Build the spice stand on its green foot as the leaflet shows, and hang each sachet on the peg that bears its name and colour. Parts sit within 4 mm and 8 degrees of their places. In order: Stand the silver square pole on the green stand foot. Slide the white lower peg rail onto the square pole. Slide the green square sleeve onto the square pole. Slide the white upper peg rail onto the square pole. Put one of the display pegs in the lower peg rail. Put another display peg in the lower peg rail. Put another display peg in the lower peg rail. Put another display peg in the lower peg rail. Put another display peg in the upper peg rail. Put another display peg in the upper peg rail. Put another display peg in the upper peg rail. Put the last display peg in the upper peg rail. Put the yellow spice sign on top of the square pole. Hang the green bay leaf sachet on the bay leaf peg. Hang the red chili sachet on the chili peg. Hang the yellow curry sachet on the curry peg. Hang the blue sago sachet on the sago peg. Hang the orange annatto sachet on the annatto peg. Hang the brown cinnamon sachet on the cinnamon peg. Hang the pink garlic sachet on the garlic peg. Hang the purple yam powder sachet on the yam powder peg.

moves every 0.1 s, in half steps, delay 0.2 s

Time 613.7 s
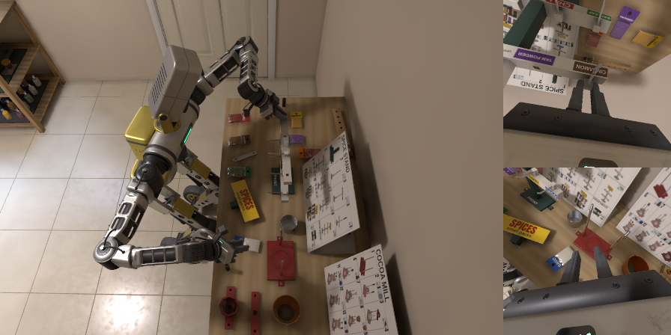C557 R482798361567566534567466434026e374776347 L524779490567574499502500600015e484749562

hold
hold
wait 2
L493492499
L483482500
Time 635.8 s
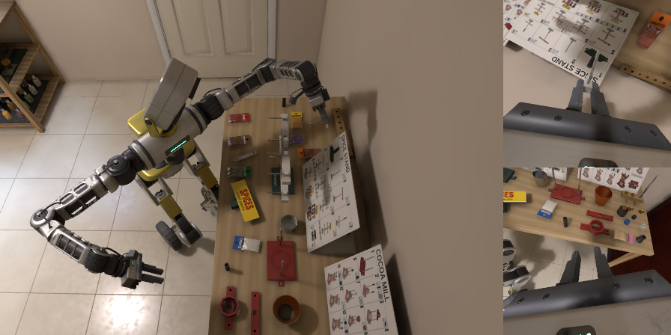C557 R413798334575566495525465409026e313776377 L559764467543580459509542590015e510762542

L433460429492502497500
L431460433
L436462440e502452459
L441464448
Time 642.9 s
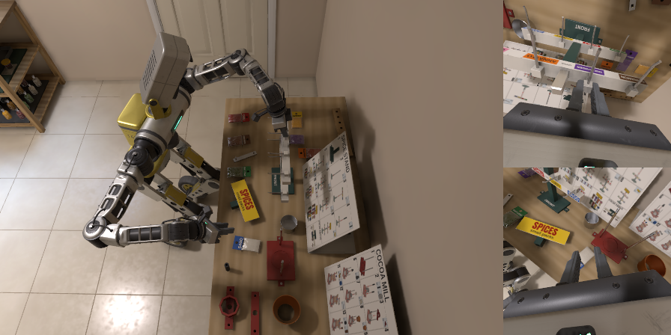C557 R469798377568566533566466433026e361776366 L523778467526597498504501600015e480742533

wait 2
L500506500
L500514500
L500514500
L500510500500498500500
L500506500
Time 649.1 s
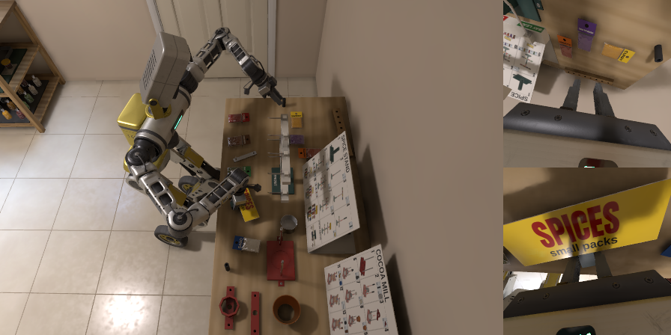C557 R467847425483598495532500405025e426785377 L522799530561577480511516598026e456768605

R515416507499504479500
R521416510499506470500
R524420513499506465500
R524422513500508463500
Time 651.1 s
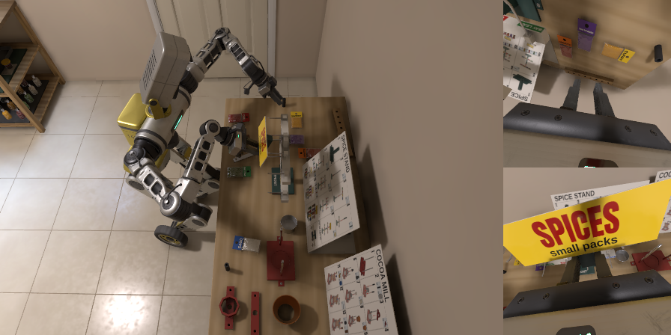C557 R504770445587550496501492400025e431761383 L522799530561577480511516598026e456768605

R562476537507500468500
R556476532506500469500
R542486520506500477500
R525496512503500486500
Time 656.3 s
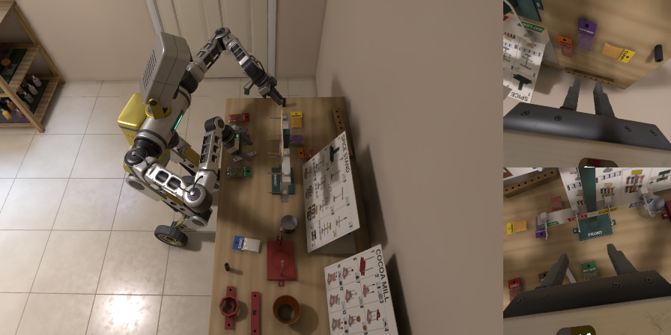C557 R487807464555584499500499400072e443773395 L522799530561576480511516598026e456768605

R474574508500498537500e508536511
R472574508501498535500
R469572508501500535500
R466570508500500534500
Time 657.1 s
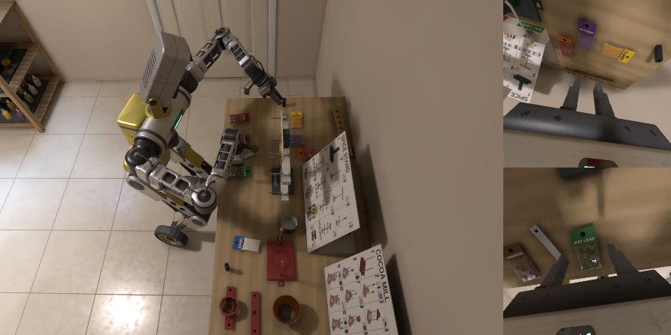C557 R475836468508600500503500400072e446787400 L522799530561577480511516598026e456768605

R496510504500500506500
hold
hold
hold
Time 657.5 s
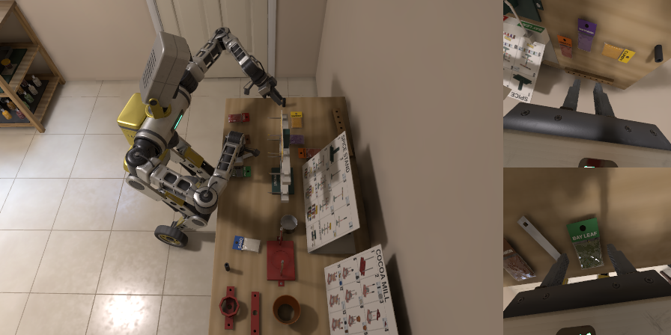C557 R472841469500600500503500400072e446790402 L522799530561577480511516598026e456768605

R501510499
R501520499500500500497
R501530499
R501534499500500500497
R500530500
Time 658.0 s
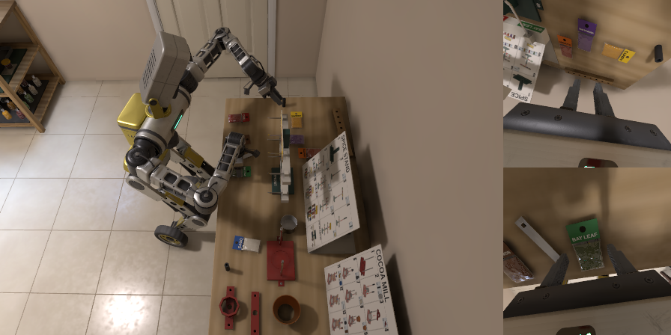C557 R473844469500600500503500400069e446792402 L522799530561577480511516598026e456768605

R500522500501500499497
R500512500
R500504500500500500497
hold
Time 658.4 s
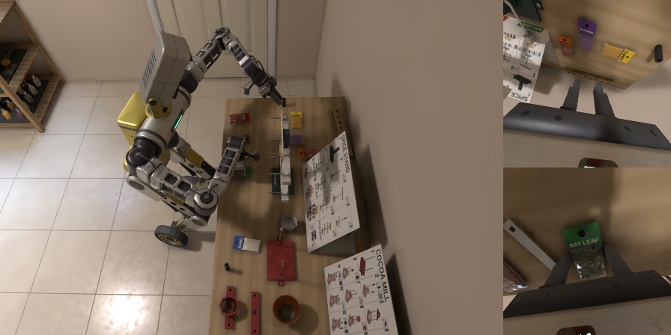C557 R473850469500600501503501400063e445795402 L522799530561577480511516598026e456768605

R499500501500500500497
hold
R500500500500500500497
hold
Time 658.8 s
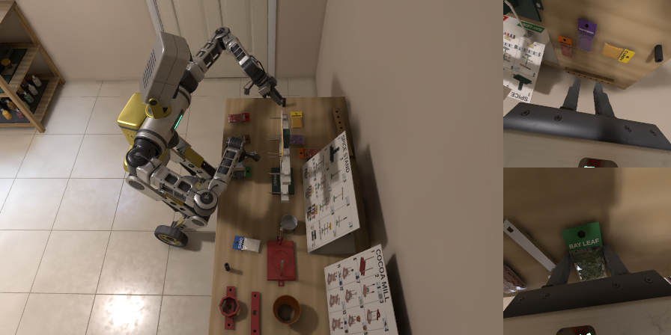C557 R473850469500600500503500400058e445795402 L522799530561577480511516598026e456768605

hold
R500500500500500500497
hold
hold
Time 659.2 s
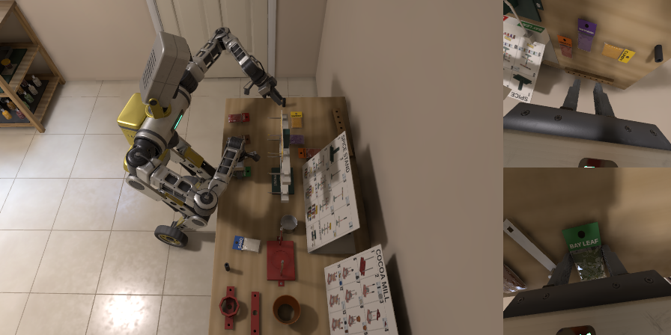C557 R473850469500600500503500400054e445795402 L522799530561577480511516598026e456768605

R500500500500500500497
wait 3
R500484500500500500497
R500468500500500500496
R500462500506496500508
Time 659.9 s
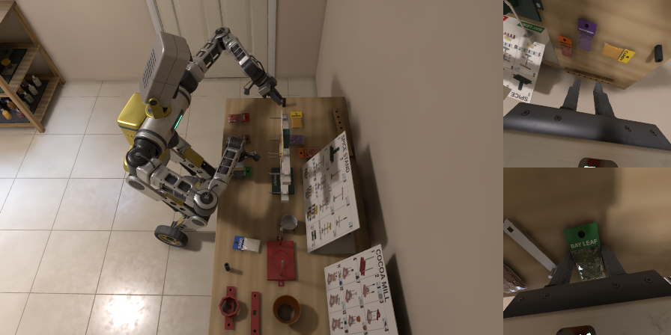C557 R472850469500600500503500400051e445794402 L522799530561577480511516598026e456768605

R497462500511490500508
R494468497521482502500
R490474493528474503500
R482476484534472503500
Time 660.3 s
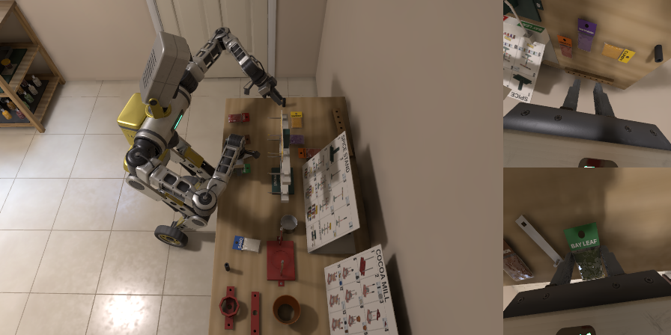C557 R472841469500600507508507401050e443792398 L522799530561577480511516598026e456768605

R473476476537472500500
R466478466537474498500
R462480459538474496500
R461478457538476493500
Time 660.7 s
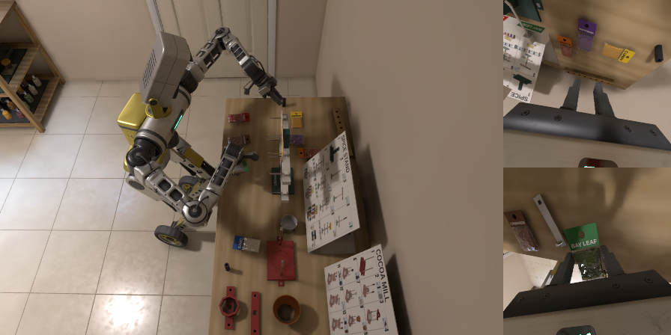C557 R468836464495595532528532410049e431795384 L522799530561577480511517598026e456768605

R462476464540478492500
R469474477540480489500
R477472491541482488500
R486468505540484486500
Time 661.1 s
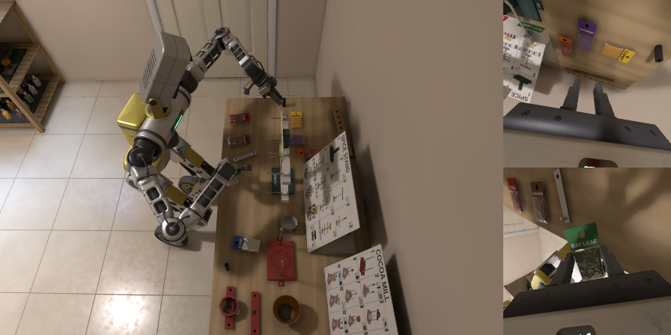C557 R459831456492581557545554429049e412798373 L522799530561576480511517598026e456768605

R491466514540486483500
R495464524541490482500
R500462531543494481500
R505460537541496479500
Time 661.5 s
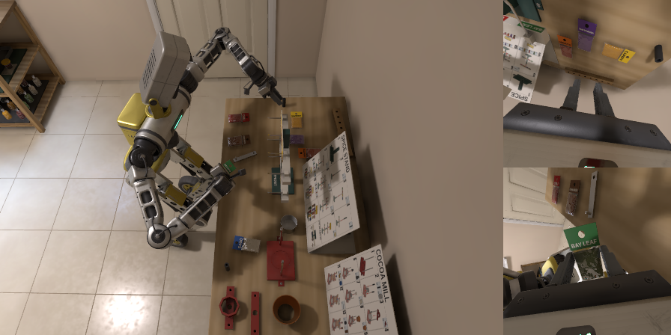C557 R456824458492561579559566454049e403802371 L522799530561577480511517598026e456768605

R509460541538500476500
R516460545538506476500
R522460548538510476500
R526460550536514474500
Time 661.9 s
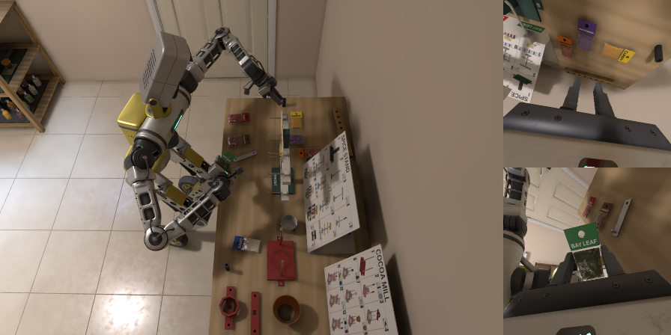C557 R458815466499535594571566476049e401810373 L522799530561577480511516598026e456768605

R532462553533518474500
R538464556531522475500
R542468557529526475500e518548541
R546472556524530476500
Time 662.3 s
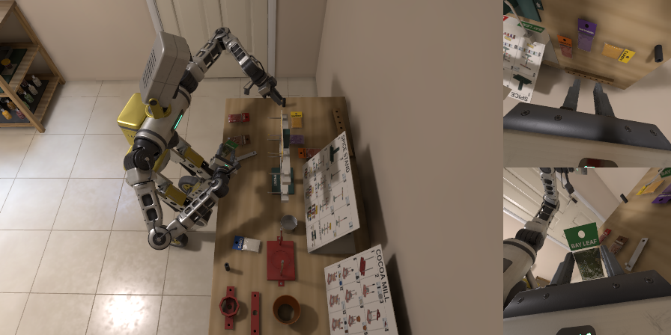C557 R464806478515507599581556484049e402820380 L522799530561577480511516598026e456768605

R547478551521534479500
R549486547517536480500
R549490544513538482500
R541494536510534485500e564456494
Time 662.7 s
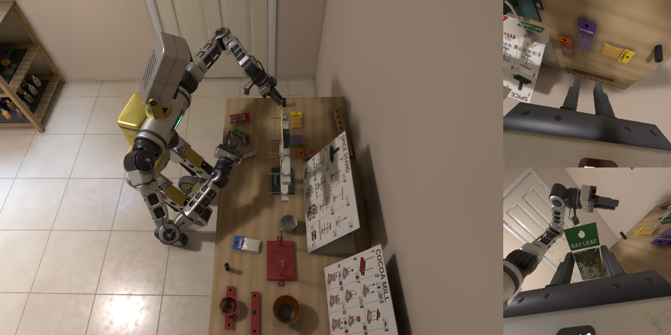C557 R474800490537485592585545473049e407829390 L522799530561577480511516598026e456768605

R531500523506528489500e572432482
R532506516501526493500e564446496
R538510519499532493500
R541514522497540491500
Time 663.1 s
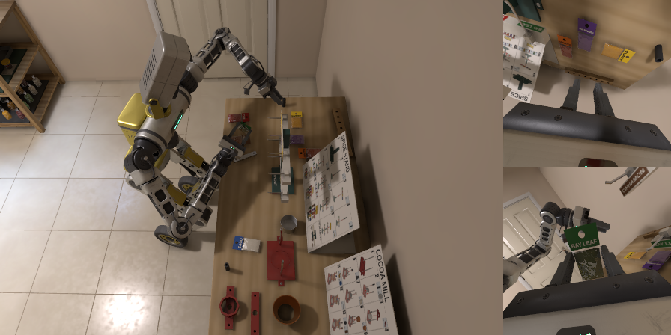C557 R483799497556474579581539456049e421819390 L522799530561576480511516598026e456768605

R544520519496544493500
R539524512493546496500
R531528506487546498500
R524526499484544501500
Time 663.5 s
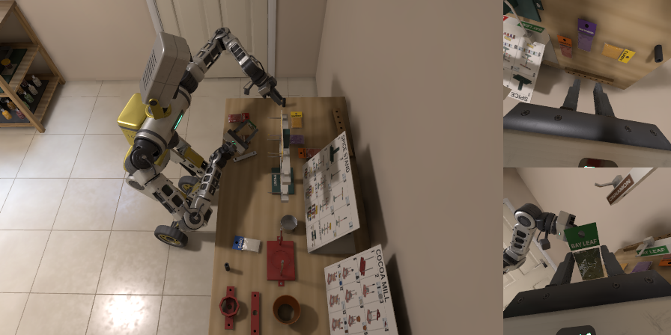C557 R491802501573472563569534436049e428820398 L522799530561577480511516598026e456768605

R518526493483542505500
R516528490482540507500e512516550
R511530489479540510500e511514548
R509532486476538512500
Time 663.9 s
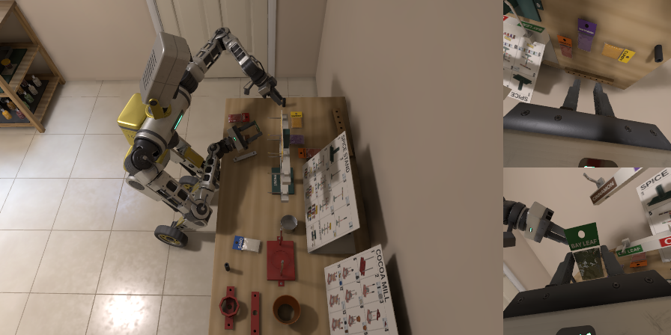C557 R497809501592480535539524411049e432827413 L522799530561577480511516598026e456768605

R507530485476536515500
R504528484476534515500
R506534480480528514500
R513548473487518510500
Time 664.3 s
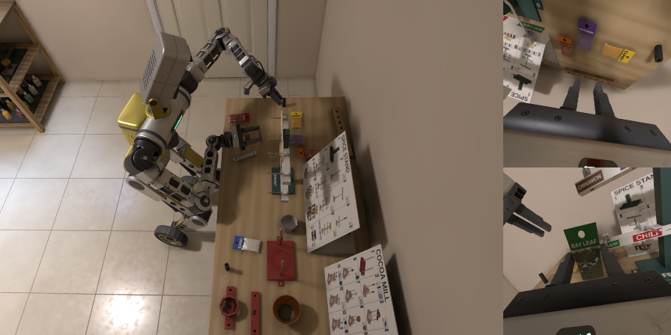C557 R499816498599493510510509401049e433829423 L522799530561577480511516598026e456768605

R517542469493510504500
R517524472
R513508482
hold
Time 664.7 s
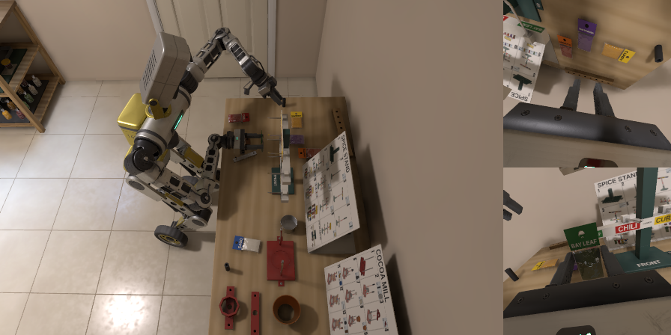C557 R502825492600500497498500400049e432831422 L522799530561577480511516598026e456768605

hold
R500500500
hold
R503500500
R508498500499498501500
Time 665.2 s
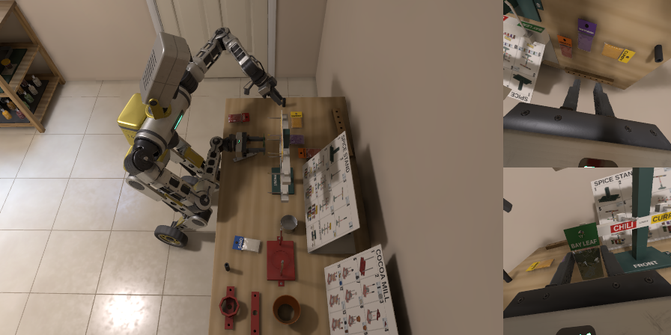C557 R503825490600500498498500400049e432830421 L522799530561577480511516598026e456768605

R517498500
R523500500500498500500
R524504502
R524506499
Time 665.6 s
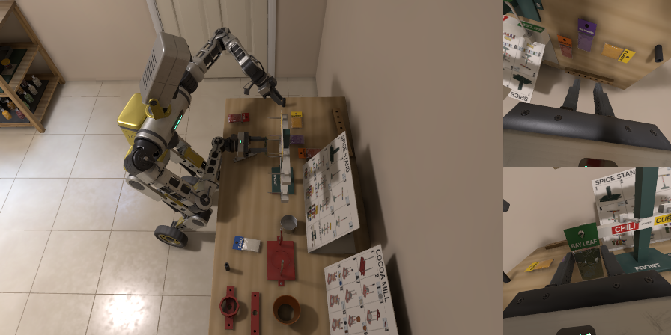C557 R506825490600500499499500400049e433829421 L522799530561577480511516598026e456768605

R524504499
R523502500
R517500500
R510500499
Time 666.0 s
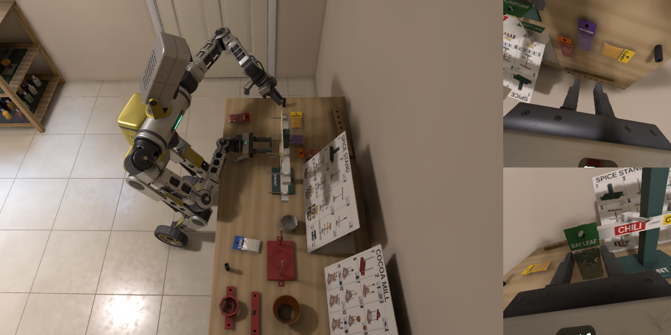C557 R512826490600500499499500400049e434828422 L522799530561577480511516598026e456768605

hold
hold
hold
R501504501
R503508500
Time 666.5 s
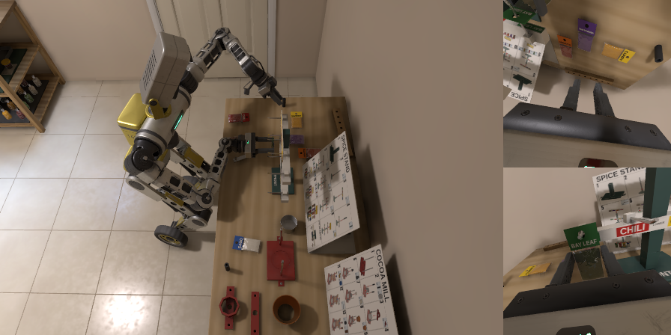C557 R513826490600500499499500400049e434828422 L522799530561577480511516598026e456768605

R503508500
R500506500500500500523
hold
hold
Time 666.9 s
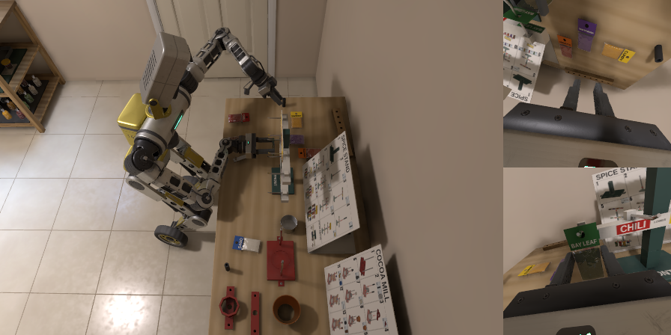C557 R513827490600500499499500400067e434828423 L522799530561577480511516598026e456768605

hold
hold
hold
R487500501 L494506503501500504540
R470500498 L487512507500500508540
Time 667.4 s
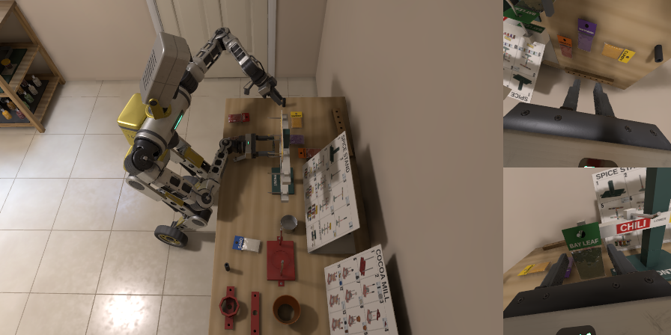C557 R513828490600500499499500400072e434828423 L522799530561577480511516598026e456768605

R449500494 L477522511501500516540
R432498485e478510471 L466532514501500524510
R433494457 L457540516502498531500
R441490429 L452544519502498534500
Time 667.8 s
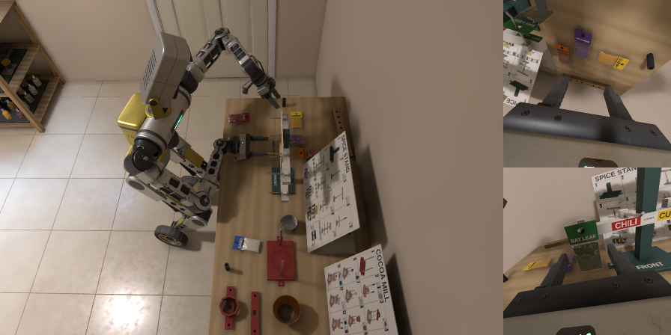C557 R503827489600500499499500400072e431831419 L517804532552583481509517598072e455769606

R457488408 L452546519502500534500
R469486399 L452546519504500535500
R474484394 L452546519504498535500
R476484392e445452400 L450544518505498534500
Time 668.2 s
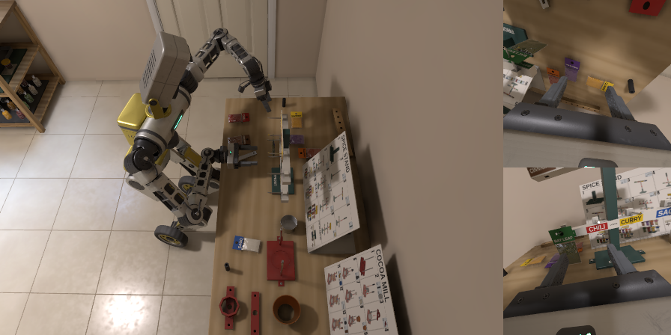C557 R492825470600500499499500400072e421828400 L506814537528594483504517599072e453771607

R477486394 L452544516505498534500
R479486395 L453546515505498534500
R476486395 L452546516505498534500e500502500
R476486395 L450542518505500534500e501498499
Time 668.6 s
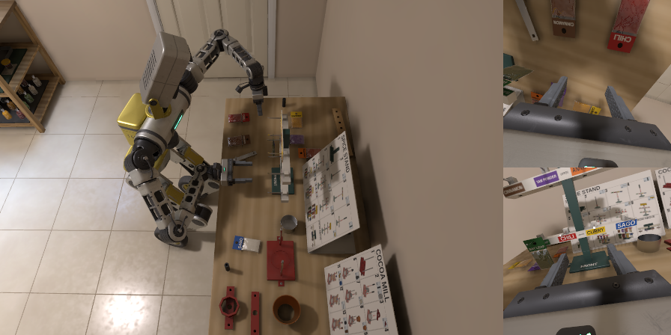C557 R487822446600500499499500400072e407817379 L495824540503599487498513599072e453773607

R477486394 L450538518505500534500
R477484394 L449538519505498534500
R476484395 L445534523507498535500
R476486395 L445528526508498534500
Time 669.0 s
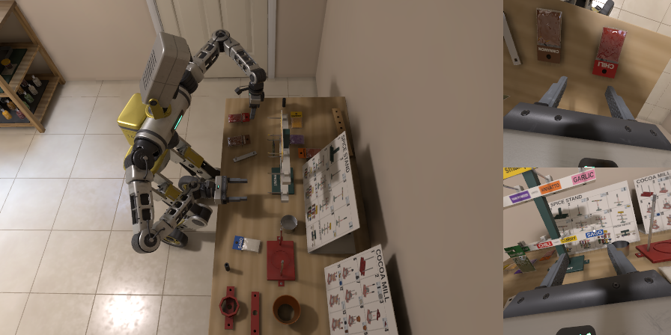C557 R482818423600500499499500400072e386800366 L484833544477597491495508599072e454773607

R476486392 L452524525507500530500
R476486395 L460520522505500526500
R477488402 L472516517504498518500
R481490412 L483510511503500511500
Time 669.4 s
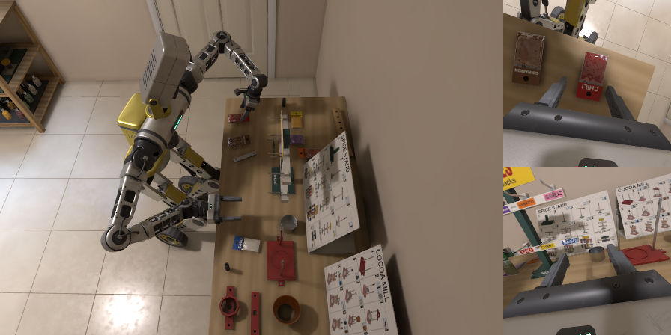C557 R477815402600500499499500400072e371787364 L474838549457590495493503600072e453775607

R485492436 L491504506503500506500
R491494462 L499502501501500501500
R496496482
hold
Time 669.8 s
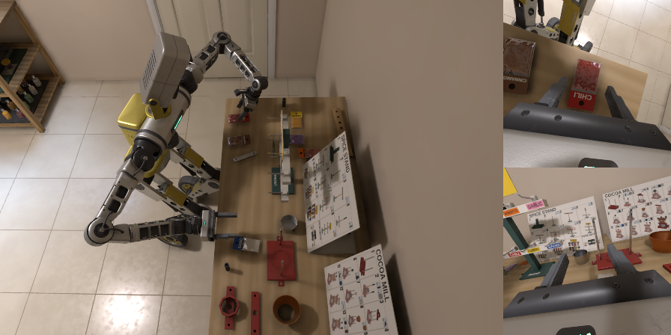C557 R473813385600500499499500400072e359776366 L471840551450587496492500600072e453776608

hold
hold
L501508499
L501518499500500500497
L500530500
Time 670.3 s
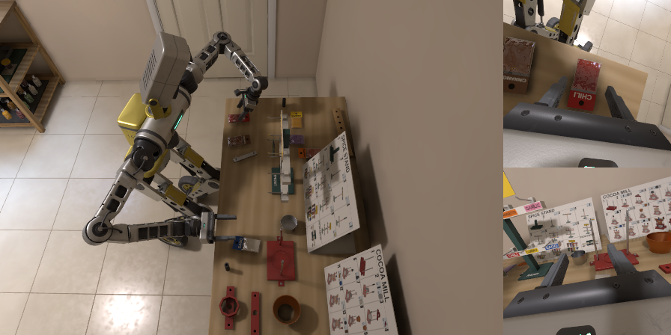C557 R473813384600500499499500400072e359775366 L471840551450587496492500600072e454776607

L499534499
L500530500500500500497
L500522500
L500512500500500500497
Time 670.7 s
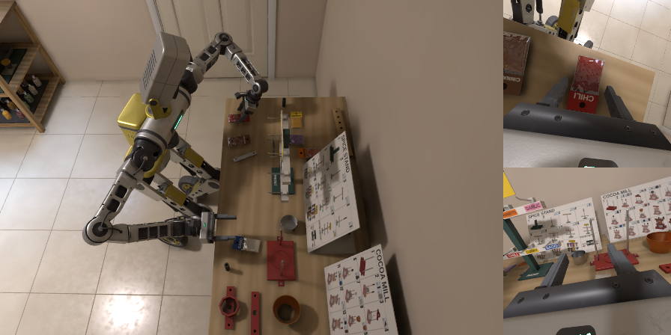C557 R473813384600500499499500400072e359775366 L471847551450587496492500600066e455777606

hold
L500500500500500500497
hold
L500500500500500500497
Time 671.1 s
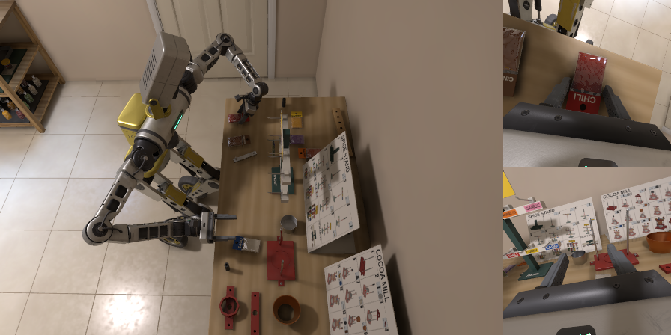C557 R473813384600500499499500400072e359775366 L471849551450586496492500600060e456777606

hold
L500500500500500500497
hold
hold
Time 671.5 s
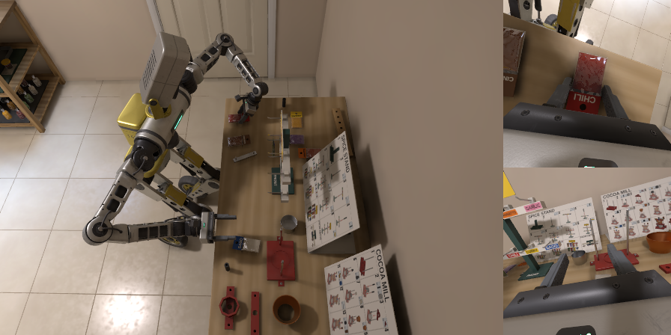C557 R473813384600500499499500400072e359775366 L471849551450586496492500600056e456777606

L500500500500500500497
hold
hold
L500500500500500500497
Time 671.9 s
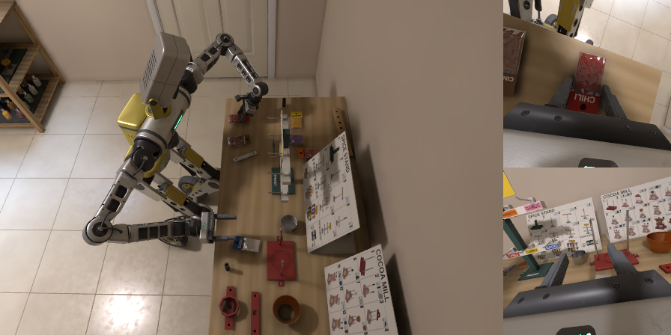C557 R473813384600500499499500400072e359775366 L471849551450586496492500600052e456777606

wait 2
L500486500
L500472500499500499497
L501454496499500496496
L507440487500500492508
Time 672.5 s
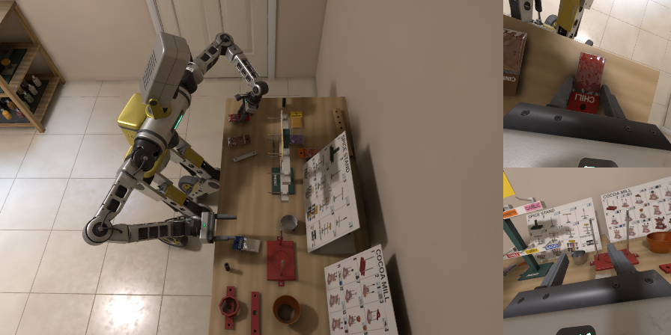C557 R473813384600500499499500400072e359775366 L471847551450587496492500600051e455777606

L517448469500500483508
L526464449500500475500e521478485
L532480435502502467500
L536490431500502463500
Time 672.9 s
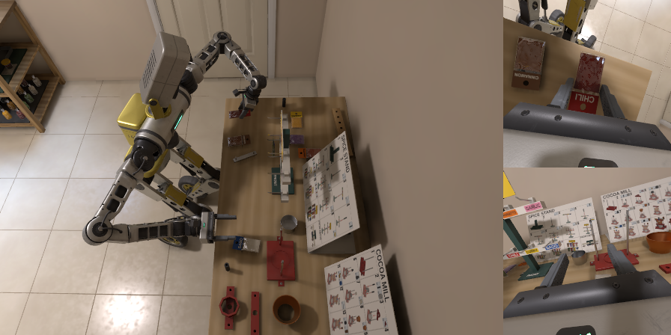C557 R473813384600500499499500400072e359775366 L475835545462592496492501600050e456773606

L535496430500500463500
L533494428500500463500
L531494425499502462500
L529494427499502462500e546474447
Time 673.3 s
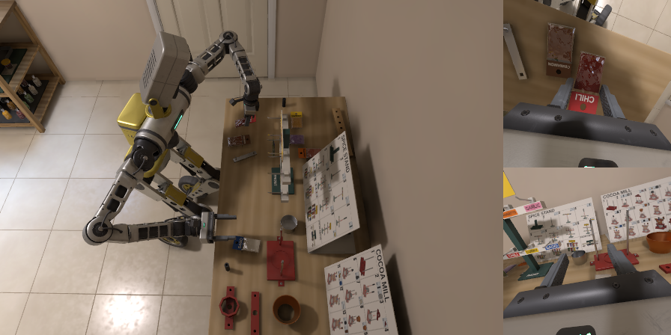C557 R473813384600500499499500400072e359775366 L482833529489599498494501600049e465769598

L528494428500500463500
L528492428500500463500
L526494427500502463500
L525492425500502463500
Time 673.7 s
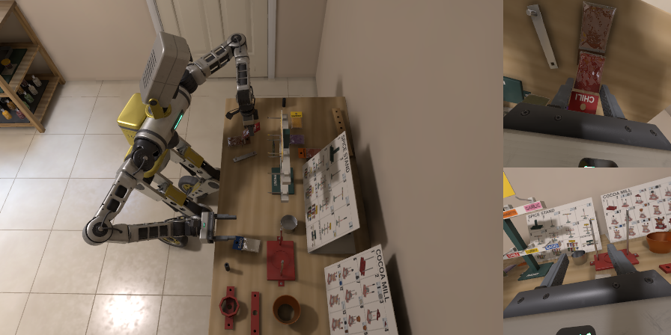C557 R473813384600500499499500400072e359775366 L488832513518598498495502600049e476764584

L522490425500500463500
L518490427500500463500e531480397
L515490427503500463500
L512488427503500463500
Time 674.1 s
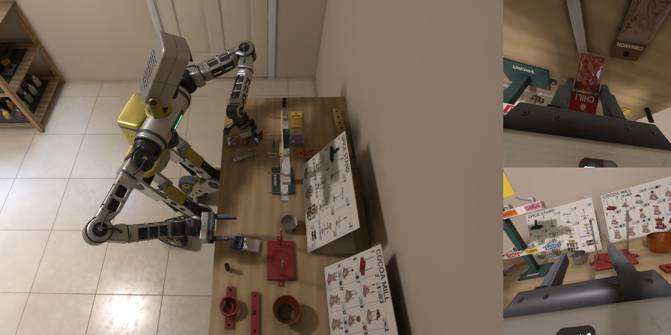C557 R473813384600500499499500400072e359775366 L493830496545589499497503600049e485760564

L504486426502502462500
L498486426500502463500
L498486426502500465500e490500387
L502488431503500466500e483500394
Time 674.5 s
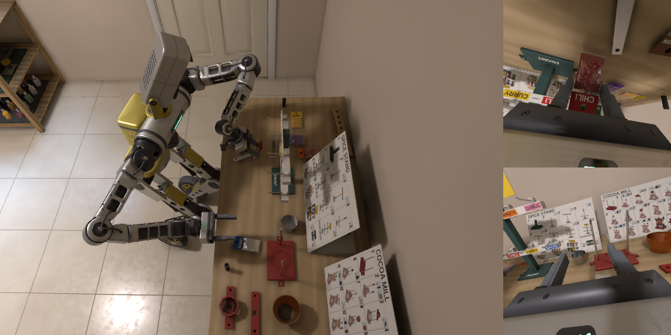C557 R473813384600500499499500400072e359775366 L495827479568573500498502600049e488759538

L516490448503502469500e484500426
L530494468500502475500
L531498486500500480500
L523500495502500487500
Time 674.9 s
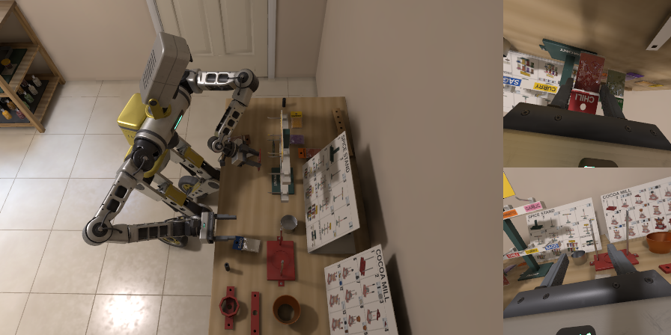C557 R473813384600500499499500400072e359775366 L498825468583555501498500600049e484759521

L513498499
hold
hold
hold
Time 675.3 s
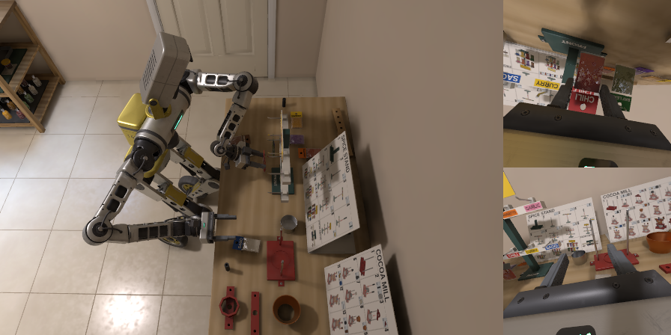C557 R473813384600500499499500400072e359775366 L501825467586550502498500600049e484760520

L508502500
L517502500500502503500
L523502500
L525502500
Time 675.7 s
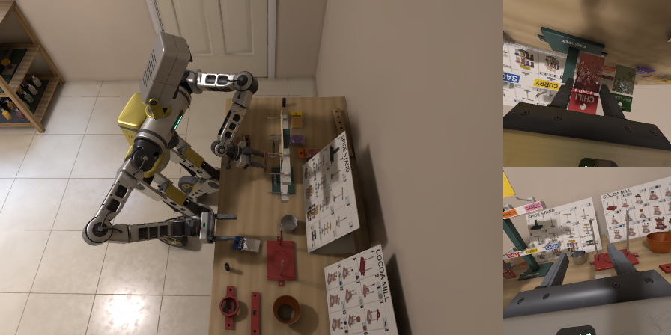C557 R473813384600500499499500400072e359775366 L503825467586551501499500600049e484760520

L525504500
L525504500
L524502502e501496507
L518502502
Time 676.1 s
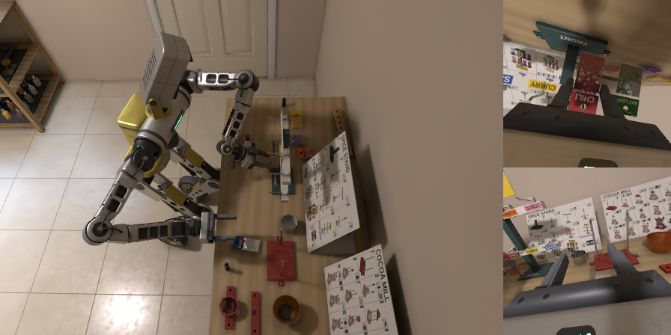C557 R473813384600500499499500400072e359775366 L509826467586551501499500600049e485760524

hold
L503500500
hold
hold
